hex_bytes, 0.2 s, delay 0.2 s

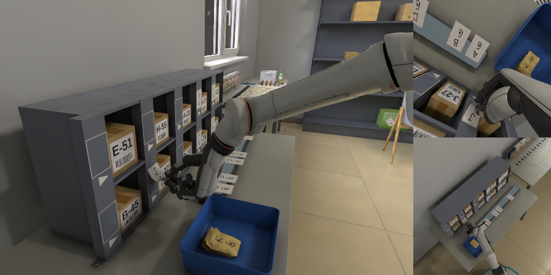R -94 366 625, -88 32 35, 29 95 -15, 1, tips 22 54 176, 33 76 177, 9 76 178, -14 58 91, -30 55 82. Base. Camera 485, 0 36 93, 100 -1 0

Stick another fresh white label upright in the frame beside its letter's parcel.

7FC815848682804801FF8800800800800800800800800800800800800800800800800800800
